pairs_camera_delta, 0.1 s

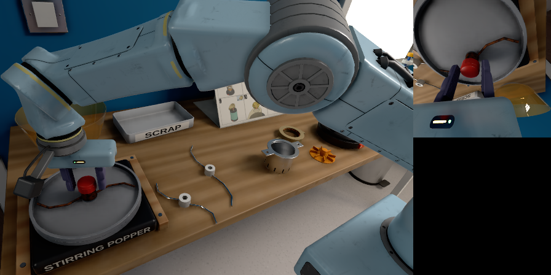R -242 84 459, -11 82 57, -98 1 -19, 42. Camera 440, 11 -82 -57

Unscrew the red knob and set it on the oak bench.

position x=+1 y=-5 z=+9 rotation rx=-3.1 ry=+23.6 rz=+16.6
